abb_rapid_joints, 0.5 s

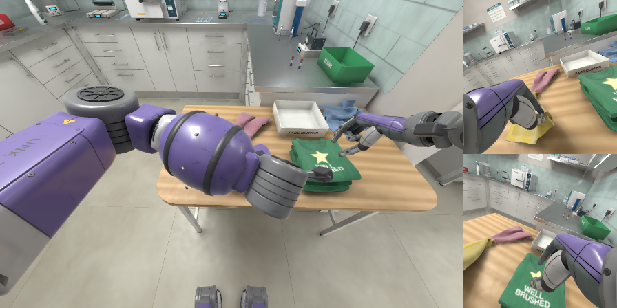R joints 63 96 -48 126 77 -36 42, 442 -300 991, 5 31 -95, 100 4 7, 17, tips 15 24 125, 15 69 126, 6 43 75, -10 40 67. L joints 106 8 -100 125 36 -106 133, 392 -90 939, 14 -21 -97, -96 -25 -8, 0, tips 15 -44 123, 16 -59 127, 7 -45 63, -11 -43 55. Torso joints 434. Base. Head 0 52. Camera 161 0 1310, 62 0 -78, 0 -100 0
T_ROB_R: MoveAbsJ [63.5,95.7,-47.6,125.9,76.9,-36.1,42.0], vmax, fine, tool0;
T_ROB_R: g_MoveTo 17.0;
T_ROB_R: Set_thumb [15.0,24.4,124.7];
T_ROB_R: Set_index [15.5,69.4,125.9];
T_ROB_R: Set_middle [6.2,43.3,74.6];
T_ROB_R: Set_ring [-9.9,40.2,66.5];
T_ROB_L: MoveAbsJ [105.7,7.6,-99.7,124.5,35.7,-105.6,132.7], vmax, fine, tool0;
T_ROB_L: g_MoveTo 0.0;
T_ROB_L: Set_thumb [15.0,-43.6,123.0];
T_ROB_L: Set_index [16.1,-59.4,126.8];
T_ROB_L: Set_middle [6.6,-45.0,63.0];
T_ROB_L: Set_ring [-10.7,-42.7,55.4];
Set_torso [434.1];
Set_base [0.0,0.0,0.0];
Set_head [-0.1,51.7];

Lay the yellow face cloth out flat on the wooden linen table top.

T_ROB_R: MoveAbsJ [63.5,95.7,-47.6,126.0,77.1,-36.1,41.9], vmax, fine, tool0;
T_ROB_R: g_MoveTo 16.6;
T_ROB_R: Set_thumb [15.2,24.4,124.8];
T_ROB_R: Set_index [15.4,69.1,125.9];
T_ROB_R: Set_middle [6.2,43.4,74.8];
T_ROB_R: Set_ring [-9.9,40.4,66.2];
T_ROB_L: MoveAbsJ [97.8,-2.1,-103.4,109.3,32.2,-104.7,133.5], vmax, fine, tool0;
T_ROB_L: Set_thumb [17.0,-61.7,115.0];
T_ROB_L: Set_index [20.2,-33.3,115.7];
T_ROB_L: Set_middle [6.5,-45.0,63.0];
T_ROB_L: Set_ring [-10.8,-42.8,55.3];
Set_base [0.2,0.0,0.0];
